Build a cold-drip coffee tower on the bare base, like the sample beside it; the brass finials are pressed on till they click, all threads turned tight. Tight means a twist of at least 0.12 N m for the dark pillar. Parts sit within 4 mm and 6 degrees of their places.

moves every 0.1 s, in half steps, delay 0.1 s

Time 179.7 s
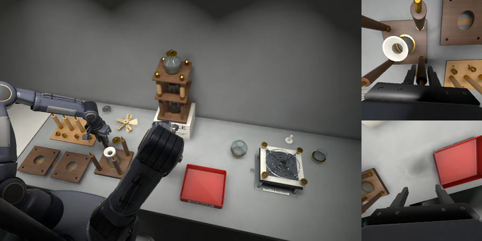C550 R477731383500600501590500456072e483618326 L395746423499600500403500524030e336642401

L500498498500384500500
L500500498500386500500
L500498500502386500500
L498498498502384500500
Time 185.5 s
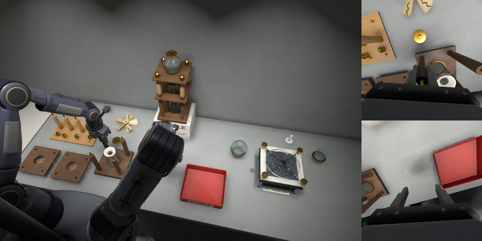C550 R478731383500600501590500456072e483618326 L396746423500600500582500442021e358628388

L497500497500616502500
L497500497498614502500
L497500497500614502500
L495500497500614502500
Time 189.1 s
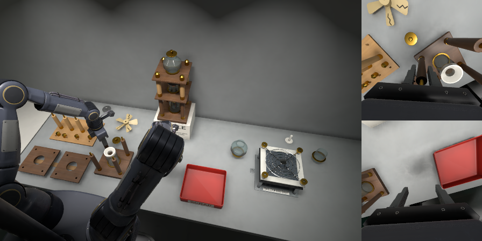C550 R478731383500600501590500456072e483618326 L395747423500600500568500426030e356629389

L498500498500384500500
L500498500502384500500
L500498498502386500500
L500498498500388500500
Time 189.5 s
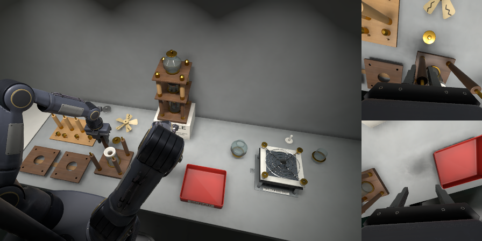C550 R478731383500600501590500456072e483618327 L395747423500600500600500500030e364627385

L498500498500384500500
L498500498500386500500e535502482
L498498498502388500500
L498498498502384500500
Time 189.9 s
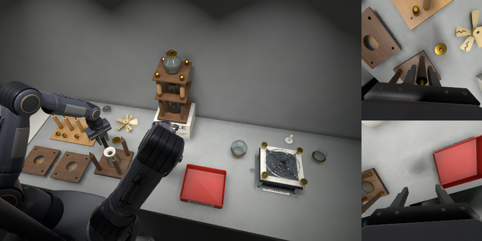C550 R478731383500600501590500456072e483618327 L395747423499600500569501572030e372627380

L500498498502386500500
L500500498500386500500
L498500498500388500500
L498500498502386500500
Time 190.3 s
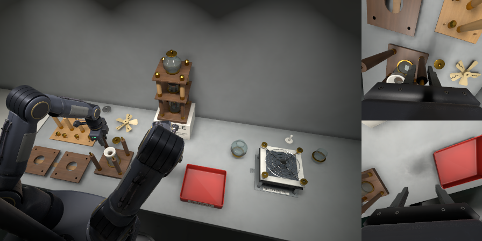C550 R478731383500600501590500456072e483618326 L395747423499600500494500600030e381628375

L498498498502384500500
L500498498500386500500
L500498498500392500500
L498500498502432500500
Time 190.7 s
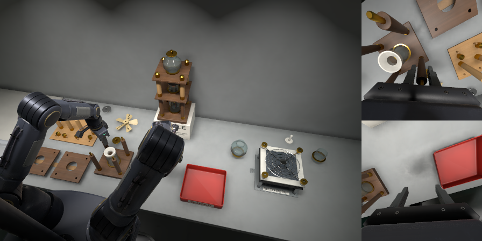C550 R478731383500600501590500456072e483618326 L395747423499600500423500564030e390631370

L498500498502474500500
hold
L498498498500500500470
hold
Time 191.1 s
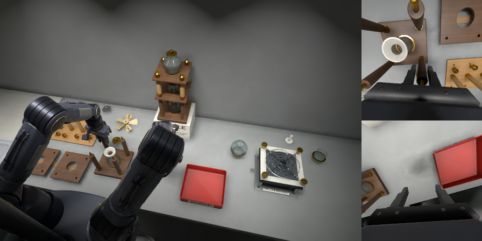C550 R478731383500600501590500456072e483618326 L396747423499600500407499537030e393632368

hold
hold
hold
hold
L498500498500544500500
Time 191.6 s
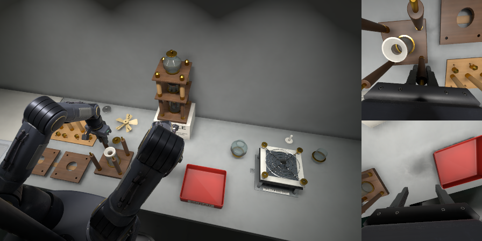C550 R478731383500600501590500456072e483618326 L395747423500600500407500537021e393632368

L498500498500588500500
L498500498500610500500
L498500498500610500500
L498500498500612500500
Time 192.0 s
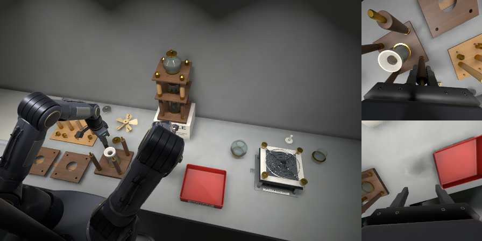C550 R478731383500600501590500456072e483618326 L395747423500600500436500577021e388630371

L498500498500612500500
L498500498500612500500
L498500498500612502500
L498500498500612502500
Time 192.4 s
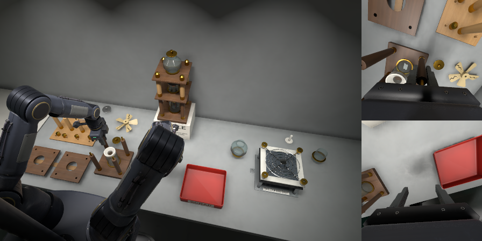C550 R478731383500600501590500456072e483618326 L395747423500600500509500600021e379627376

L498500498500610502500
L498500498500612500500
L497500497498610500500e457504528
L497500497500610502500
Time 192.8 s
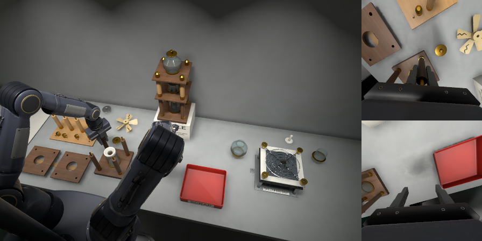C550 R478731383500600501590500456072e483618326 L395747423500600500578500562021e370627381

L497500497500612500500
L497500497498608500500
L497500497498612502500
L497500497500610502500
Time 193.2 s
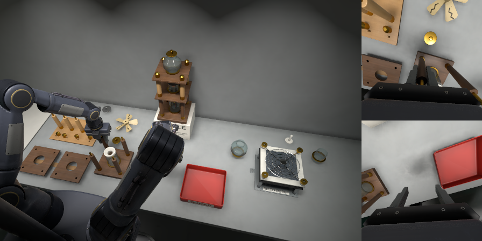C550 R478731383500600501590500456072e483618326 L395747423500600500599500488021e362628386

L497500497498612502500
L497500497498610502500
L497500497500612502500
L497500497500610502500
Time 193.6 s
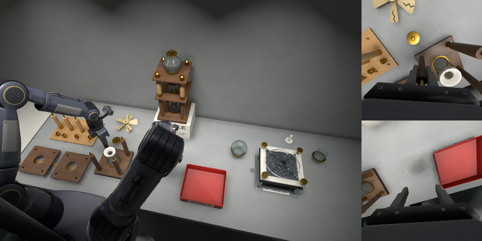C550 R478731383500600501590500456072e483618326 L396747423500600500561500421021e355630390

L497500497498612502500
L497500497500608502500
L495500497500610502500
L498500498500612502500
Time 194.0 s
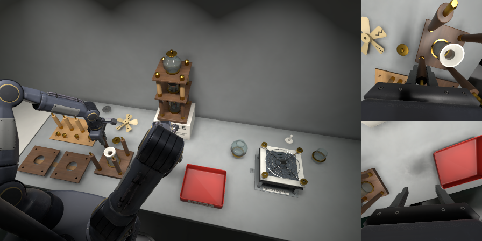C550 R478731383500600501590500456072e483618326 L396747423500600500487500401021e348633394

L498500498500610502500
L498500498500612502500
L498500498500610502500
L498500498500612502500
